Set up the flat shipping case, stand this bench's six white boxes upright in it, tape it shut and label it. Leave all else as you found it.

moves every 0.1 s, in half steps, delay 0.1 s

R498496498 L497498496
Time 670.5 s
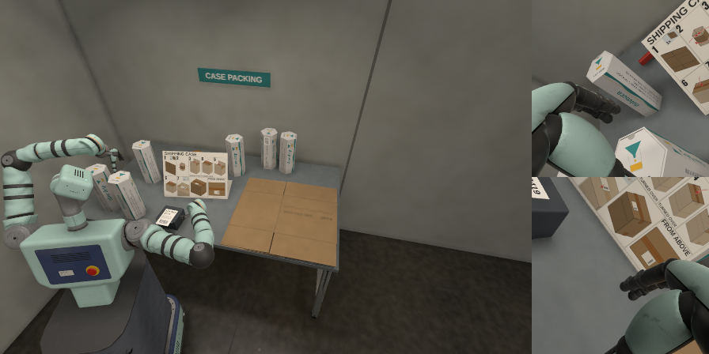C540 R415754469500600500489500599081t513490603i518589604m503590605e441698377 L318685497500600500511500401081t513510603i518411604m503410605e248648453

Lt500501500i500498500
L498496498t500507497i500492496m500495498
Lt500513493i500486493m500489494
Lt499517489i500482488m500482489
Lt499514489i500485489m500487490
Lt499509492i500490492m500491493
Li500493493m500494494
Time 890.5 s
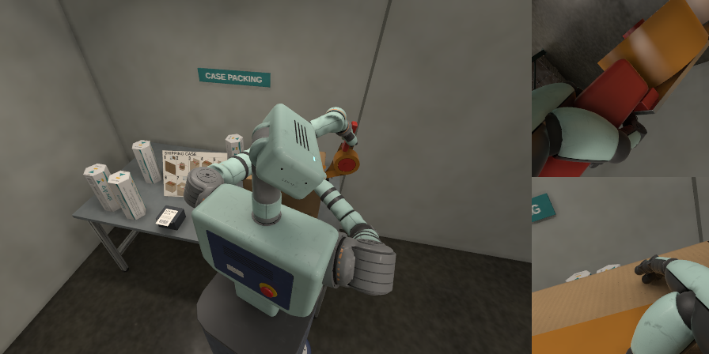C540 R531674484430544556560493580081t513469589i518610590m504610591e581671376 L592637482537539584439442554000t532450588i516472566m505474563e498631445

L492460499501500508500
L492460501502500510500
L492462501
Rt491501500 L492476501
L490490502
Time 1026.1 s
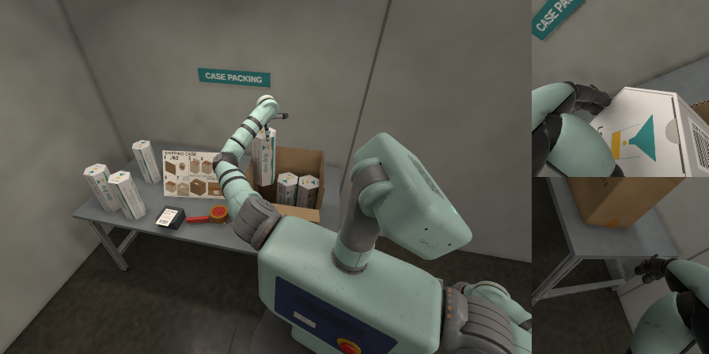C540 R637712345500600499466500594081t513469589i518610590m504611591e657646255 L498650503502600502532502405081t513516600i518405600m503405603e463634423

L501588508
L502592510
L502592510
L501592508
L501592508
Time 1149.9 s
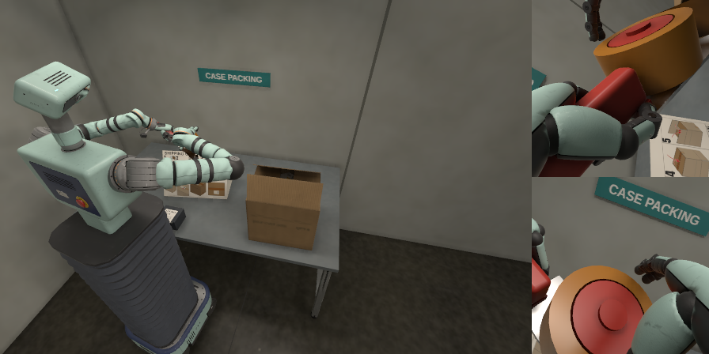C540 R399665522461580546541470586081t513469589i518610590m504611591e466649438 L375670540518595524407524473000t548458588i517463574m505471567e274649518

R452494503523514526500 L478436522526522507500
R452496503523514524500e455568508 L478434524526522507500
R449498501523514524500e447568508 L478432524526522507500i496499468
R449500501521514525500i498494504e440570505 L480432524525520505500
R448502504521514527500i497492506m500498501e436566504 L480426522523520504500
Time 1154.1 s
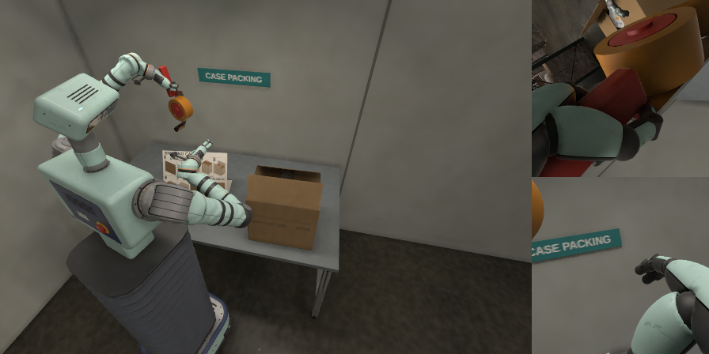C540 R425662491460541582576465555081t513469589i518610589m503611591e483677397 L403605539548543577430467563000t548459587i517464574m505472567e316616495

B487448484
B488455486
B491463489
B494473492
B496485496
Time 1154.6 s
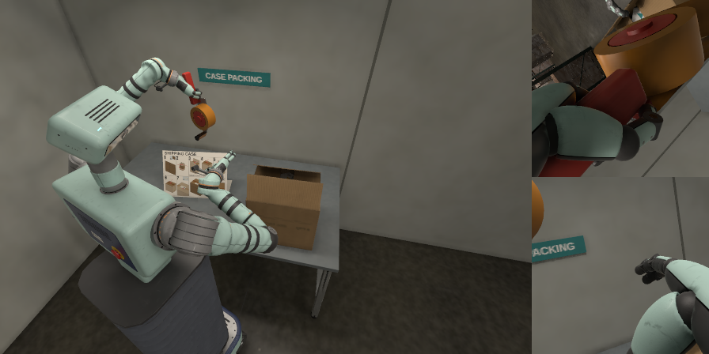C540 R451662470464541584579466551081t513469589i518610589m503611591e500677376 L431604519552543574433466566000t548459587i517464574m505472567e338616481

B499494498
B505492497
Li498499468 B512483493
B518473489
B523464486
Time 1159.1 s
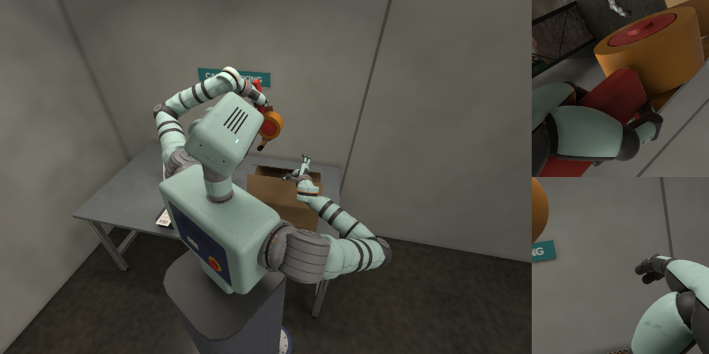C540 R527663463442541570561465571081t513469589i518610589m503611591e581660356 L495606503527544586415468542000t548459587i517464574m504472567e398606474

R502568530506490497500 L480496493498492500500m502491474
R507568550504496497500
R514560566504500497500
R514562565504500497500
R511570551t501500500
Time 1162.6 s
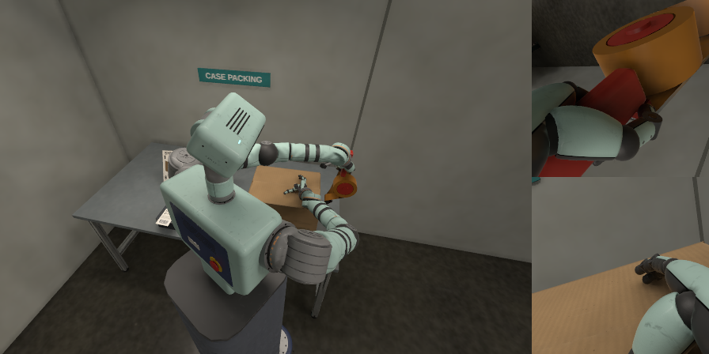C540 R531708484429543555560495580081t510469588i518610589m503611591e563668373 L592674481509544590424445535000t547458587i517464574m505472567e499633445

R500502498t496498497
Rt497498497
Rt498498498 L498496500
Rm495498500 L496496501
Rt499498498m496498500 L494496501m501491474
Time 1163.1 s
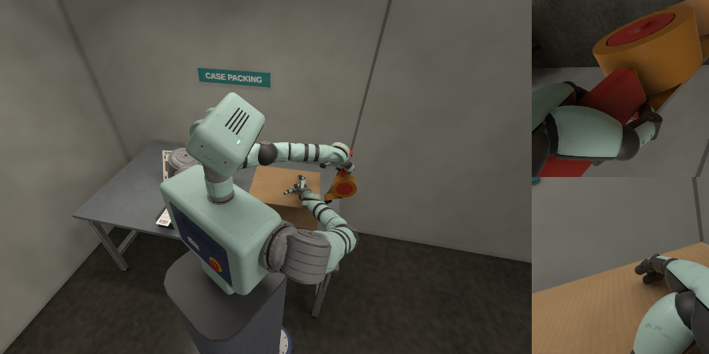C540 R531708484429544555560495580081t510469588i518610589m502611591e563668373 L591674482510544589424445535000t547458587i517464574m505472567e499633446

Rt500498498
Rt500498499
Rt500498499
Rt500498499m496499501
hold
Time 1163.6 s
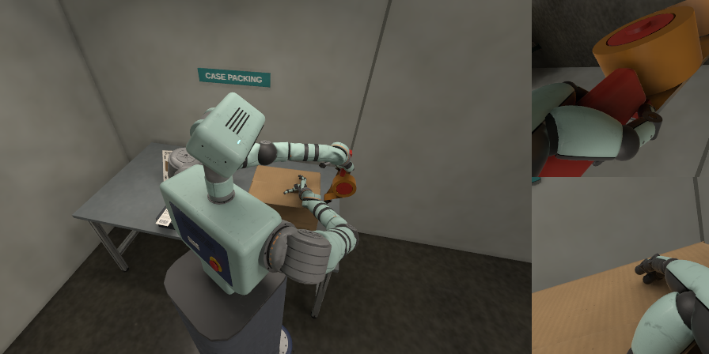C540 R531708484429544555559495580081t514468588i518610589m503610590e563668373 L591674482510544589424445535000t547458587i517464574m505472567e498633446

hold
Rt497498499m496499501
Rt496498499 L493494497500498502500
L482494499503498507500
Rt495498499m497499500 L474496503504498511500
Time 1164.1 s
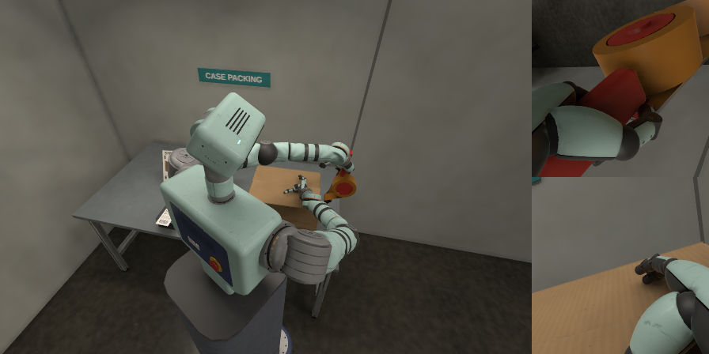C540 R531708484429544555559495580081t515468588i518610589m503610591e563668373 L591674482508543590425444534000t547458587i517464574m505472567e498633446

Rt494499499 L472498505505498515500i498499469
L476500502503500514500
Rt492499499 L482498501500500510500
Rm496500500
Rt493499499
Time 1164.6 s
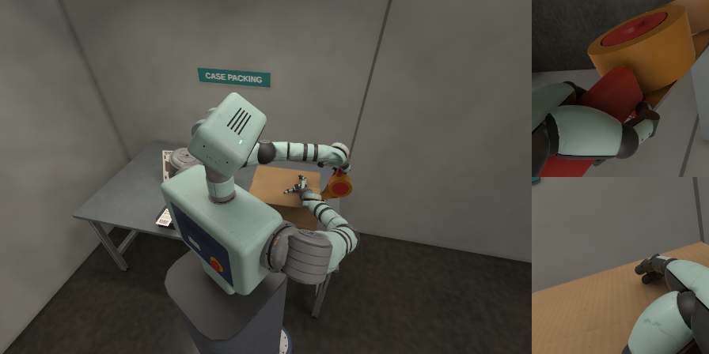C540 R532708484429543555559496580081t514468589i518610589m504610591e563668373 L587674483504541591428437531000t547456586i518463574m505471567e497634448

Rt492499498 L488496500501502508500i497499469
hold
hold
Rt493500498
L488494500
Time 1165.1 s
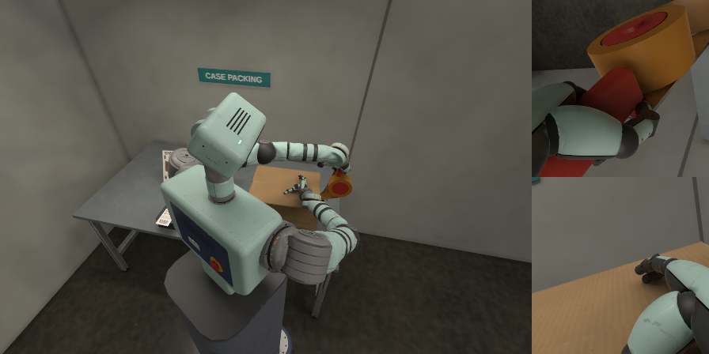C540 R531708484429543555559496580081t512469589i518610589m504611591e563668373 L587674483504541591428438531000t547456586i518463574m505471567e497634448

Rt495499498 L488480500
Rt495499499 L490466502
R498500498 L490460502i496499469
Rt496499499 L490458502
Rt495499499 L492460499500502510500
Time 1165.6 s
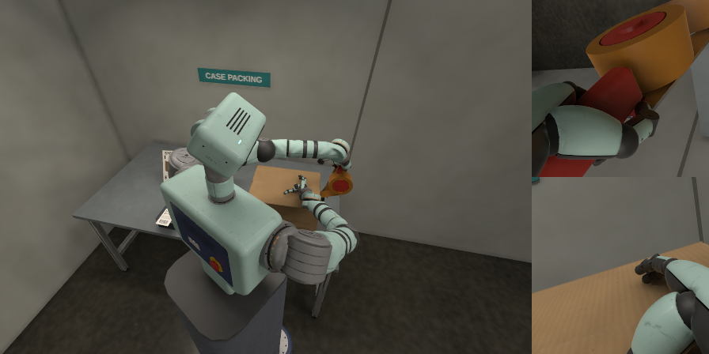C540 R531708484429543555560495580081t512469589i518610589m504611591e563668373 L586668483504541591428437531000t547455586i518463573m505471567e497631450

Rt496499499 L492464499
L492476499
Rm495500500
hold
hold
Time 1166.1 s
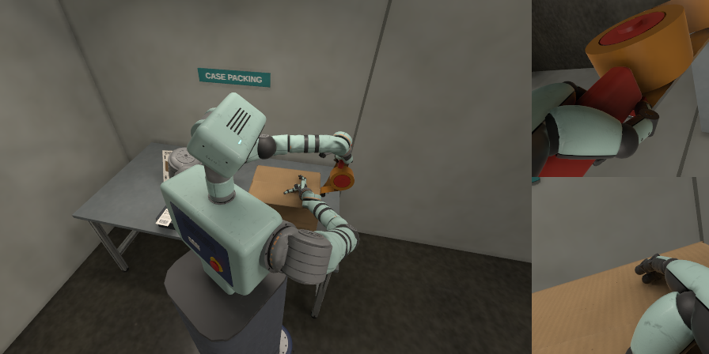C540 R531708484429543555559495580081t512469589i518610589m504611591e563668373 L586662483503541591429436531000t547455586i517463573m505471567e497628449

L480488504500502498500
L471480505498502490500
L469476506495502487500
L469478506495500485500e463500543
L469484506497500482500
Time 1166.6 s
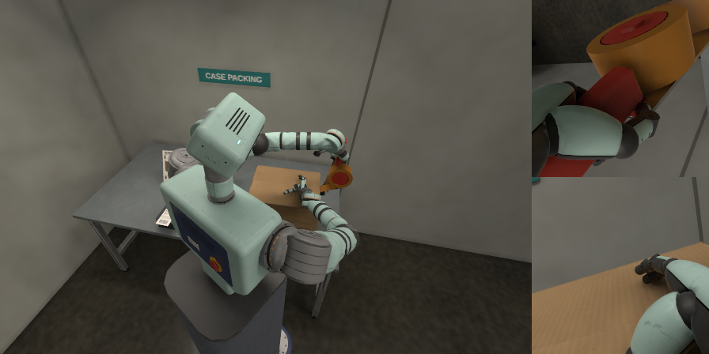C540 R531708484429544555560495580081t512469588i518610589m503611591e563668373 L581658484509542590422446533000t547456586i517463573m505471567e489629460

Rt496499500 L465490507497500482500
Rm496500501 L461492507495500483500
L459494508494500481500
Rt494500499 L457496508494500481500
Rt496500499 L457496508495500483500
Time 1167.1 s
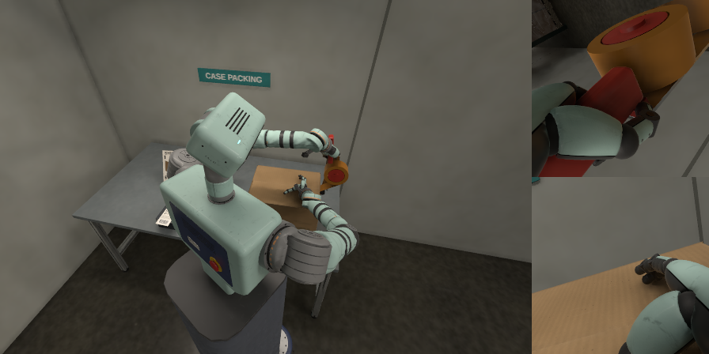C540 R531708484429544555560495580081t512468589i518610589m503611591e563668373 L571657486517543589414463535000t547456586i517463573m504471567e474635471

Rt497500499 L453498511495500485500
Rt496500499 L447502512495500485500
Rt496500499m497500500 L443504513497500484500
L445504512497500484500
L445506510497500484500
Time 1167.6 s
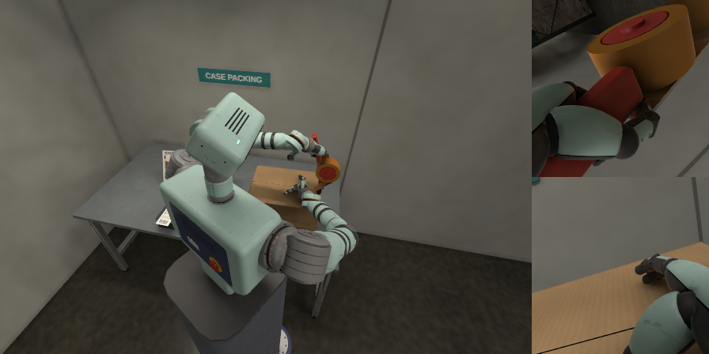C540 R531708484429544556560495580081t510469589i518610589m503611591e563668373 L557657489525543587409480536000t547456586i517463573m504471567e457641478

R499496496t498500499m497499500 L449506510497498484500
R501478484 L467504506498498490500
R506460466500500500500t500500498 L486500503499500496500i497499469
R512466443t503499500m501500500e553482456 L494500499500500498500
R516484422t504499500m503500499e549496438 L493500497500500498500
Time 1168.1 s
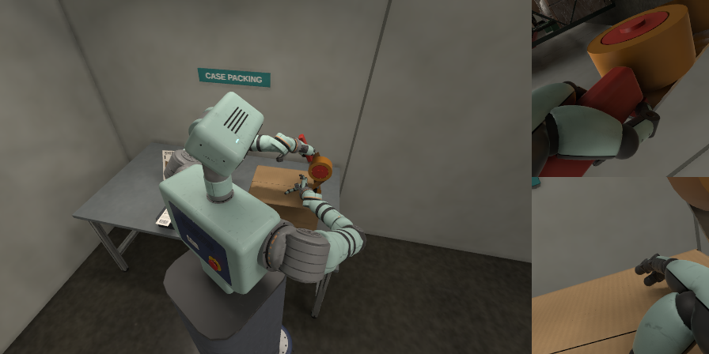C540 R533703478430544556560495580081t509469588i518610589m500610591e571665367 L549659491528543586407489536000t547456586i517463573m504471566e446644480

R514492414t503499500e541506427 L489500496499500496500
R514494414m502500500e535506426 L487500498499500496500
R515496416t501500500e531504425 L486500501501500496500
R512496422e525502428 L486500503499498496500
R507496452
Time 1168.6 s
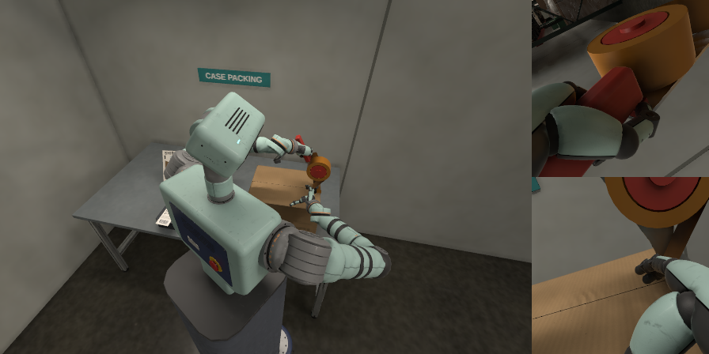C540 R537702455430544556560495580081t513469589i518610589m503611591e581667346 L546659491530542586407493536000t547456586i517463573m504471567e442646480

L498498498500500500500m502491474
hold
hold
R498496498 Li498499469
hold
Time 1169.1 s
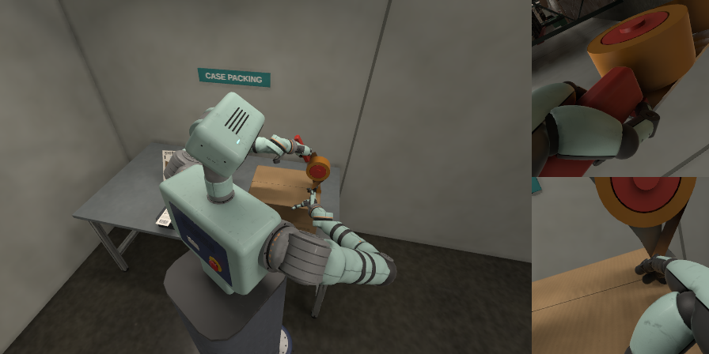C540 R537702453429544555560495580081t513469589i518610589m503611591e581666344 L546659491530542586407494536000t547456586i517463573m505471567e442646480

R517494495 L484500501500500498500
R549490489 L455504508499500494500
R571486487 L434508514499498492500e427500503
R575484486 L428508515501496492500
R575486486 L428510515501498492500
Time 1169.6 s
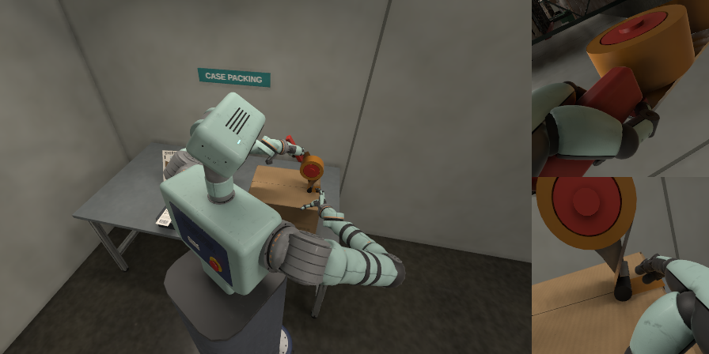C540 R551700451429544555560495580081t513469589i518610589m503610591e586661340 L534661494532541585406500535000t546455586i517463573m505471567e428647480

R577486486 L428510517499498492500
R577486486 L428512517499496494500
R575488488 L428510517501496496500
R566492494 L428510515502498498500i497499469
R551500501 L426508516502498498500
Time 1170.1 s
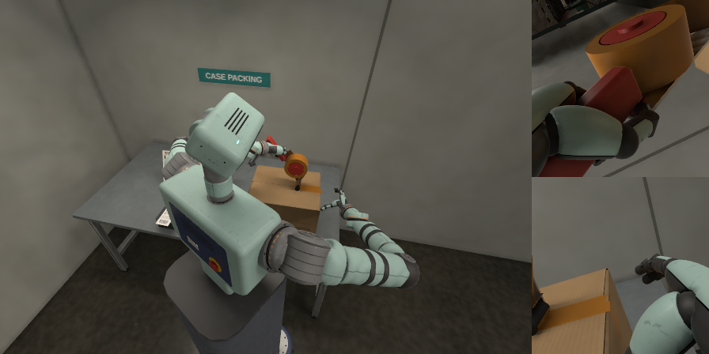C540 R572697448429544555560495580081t513469589i518610589m503610591e590654337 L515663498535540585406510534000t546455586i518463573m505471567e405645476

R534506510 L424506518502498500500
R522510518 L424504518502498502500
R516514521 L422504519
R514516520 L422504517503498504500t475475476
R514516520 L424502516m501491474
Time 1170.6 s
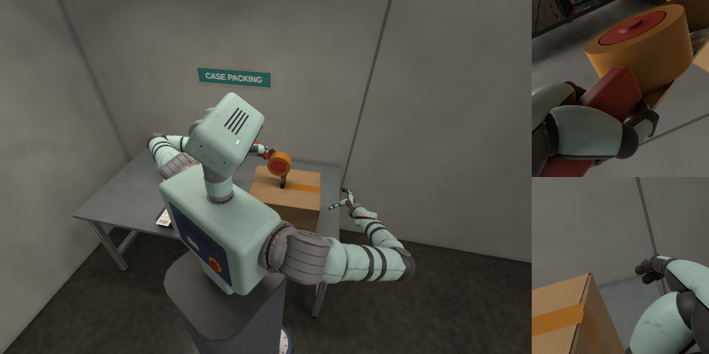C540 R579701453429544555559495580081t513469589i518610589m503610591e588656343 L494664503536539585407513533000t546455586i517463573m505471567e385636467

R514516522 L423502514503498504500
R514516522 L423502514
R516516519 L423502514
R516516519 L424502516503498504500
R514516520 L424502516
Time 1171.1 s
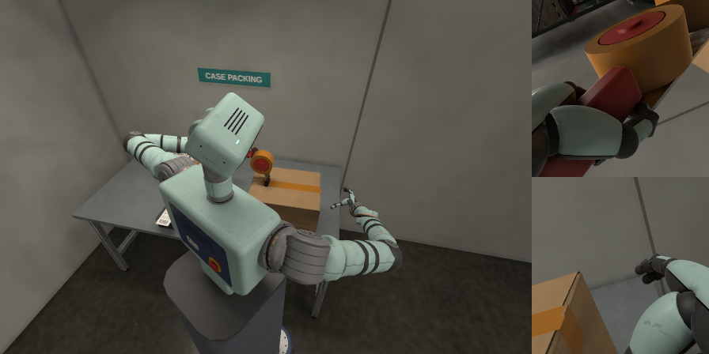C540 R583706459429543555559495580081t513469589i518610589m503610591e584659352 L474664507536539584407514534000t546455586i517463573m505471567e371629453

R514516522 L422502517503498504500
R514514522 L422502517t475475477
R511510516 L430502515504498501500
R505504507 L441504513504496497500
L449508511501496492500
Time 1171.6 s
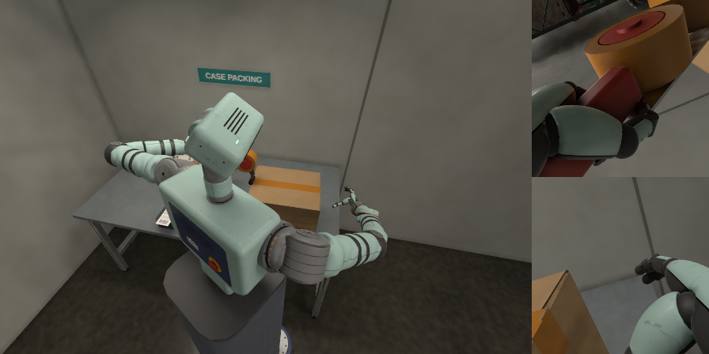C540 R586710464429544555559495580081t513469589i518610589m503610591e578661361 L455666511537539584407516533000t546455586i517463573m504471567e361633439

L453508509499498486500t474475477
L454510504496498480500
L456510502496498478500
L456514502496498476500e507570460
L458518504496500476500
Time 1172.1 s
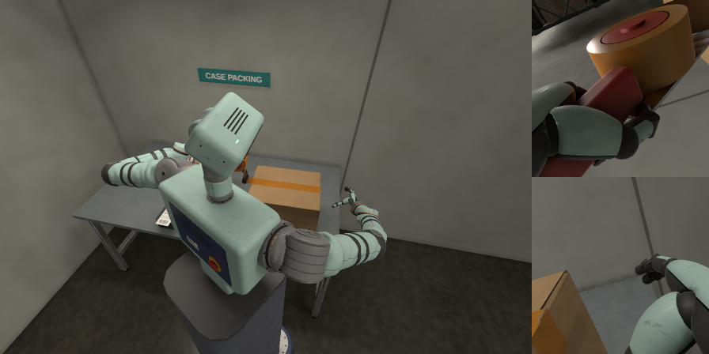C540 R586710464429544555560495580081t513469589i518610589m503610591e579661361 L442670513543534584411533532000t546456586i517463573m504471566e360649427

L464524505495500474500
L472532503493498473500
L480538502493498471500
L482540499493498471500
L480540500493500471500m502491474
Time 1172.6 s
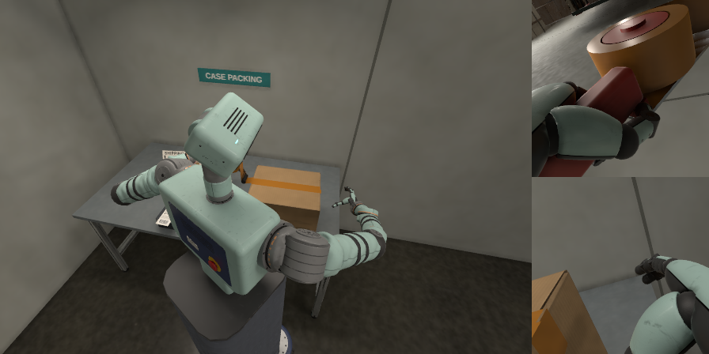C540 R586710464429544555560495580081t513469589i518610589m503610591e579661361 L435680515550527582422556530000t546456586i517463573m504471566e367666421

L480538500494500469500t474474476
L480540502492498469500t475475478
L480542502493498471500
L486530501494498479500t475476479
L494510499496498489500t475476478
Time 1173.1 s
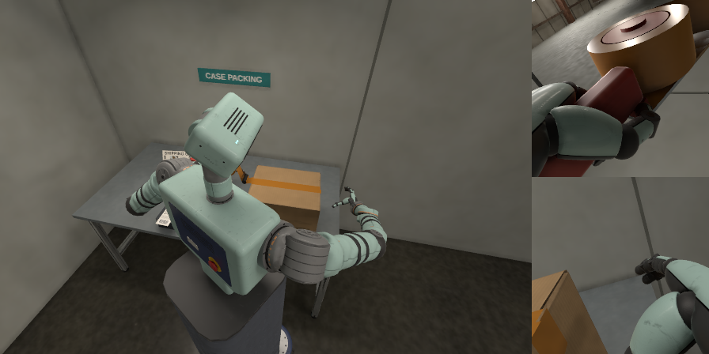C540 R586710464429544555560495580081t513469589i518610589m503610591e579661361 L429691516556517581439575526000t546456586i517463573m504471566e376677421

L499498496t474474477
Lt474474476
hold
hold
hold
L501494496
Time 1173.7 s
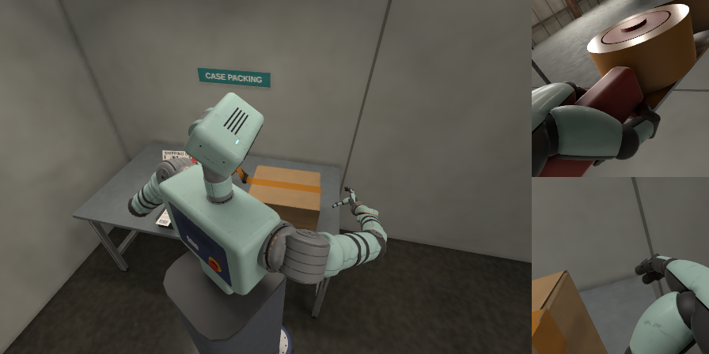C540 R586710464429544555560495580081t513469589i518610589m503610591e579661361 L429692516556517581440576526000t546456586i517463573m504471566e376678420

Lt475475478
L501494496
L501494496499500496500t475476479
Lt475476478m503491474
L501498496t475475478
L509510494497500496500
L517520491
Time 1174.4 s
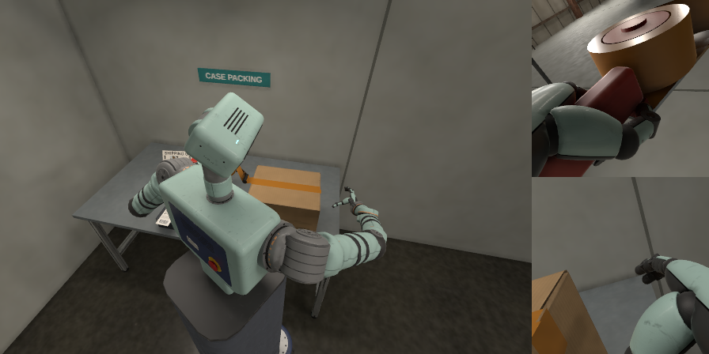C540 R586710464429544555560495580081t513469589i518610589m503610591e579661361 L430692516556516581441576526000t546456586i517463573m505471567e377679420

L519518490497500496500
L521510492
L521504492
L519498490
R501498496 L517496493
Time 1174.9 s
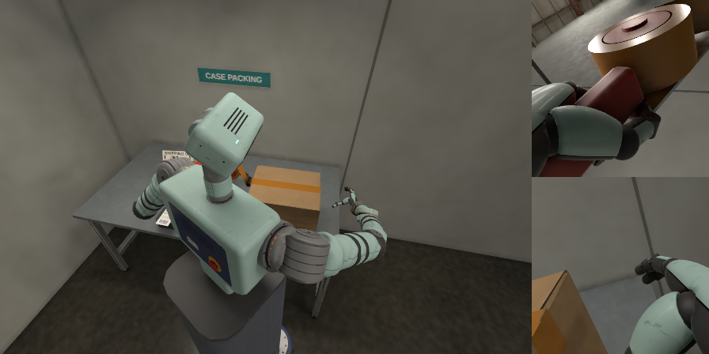C540 R586710464429544555560495580081t513469589i518610589m503610591e579661361 L434697514556516581441577525000t546457586i517464573m505471567e380681420

hold
hold
Li498499469
Lm502491474
L511506494
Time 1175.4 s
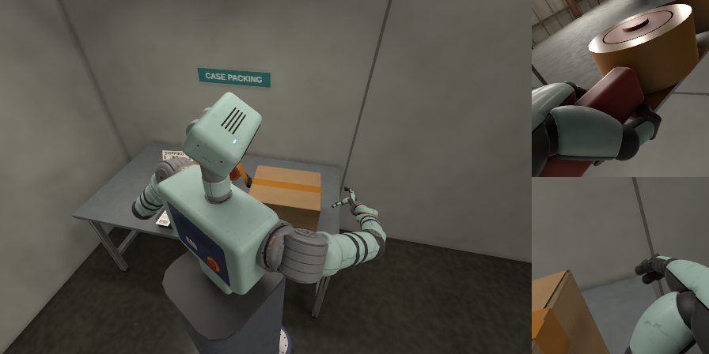C540 R586710464429544555560495580081t513469589i518610589m503610591e579661361 L435697514556517581440576526000t546457586i517464573m505471566e380681420

L511520494
L511524496t475475479
L512524498t475474477
L511524496
L511524496t474473476
